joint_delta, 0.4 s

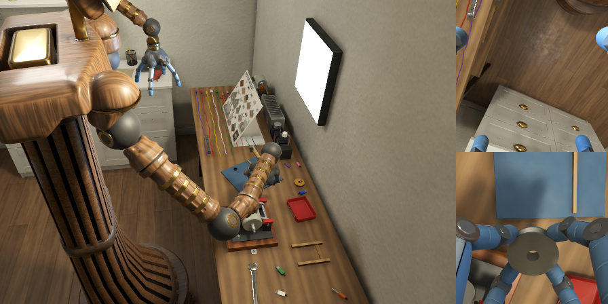R joints 46 47 -89 95 59 -76 78, 668 -65 948, 7 35 -93, 86 -50 -12, 54, tips 0 -36 178, 38 0 178, 0 37 178, -35 0 178. L joints 107 124 -111 139 100 -51 83, 329 529 1215, 0 -1 -100, -49 -87 1, 195, tips 0 110 179, 110 0 179, 0 -110 179, -110 0 179. Torso joints 534. Base. Camera 71 -1170 2166, 28 71 -64, 94 -34 2

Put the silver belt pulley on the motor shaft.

R684465510564613504395485t500510496i483500493m500483494r516500494 L497499497499497500502500 T501 B500500500
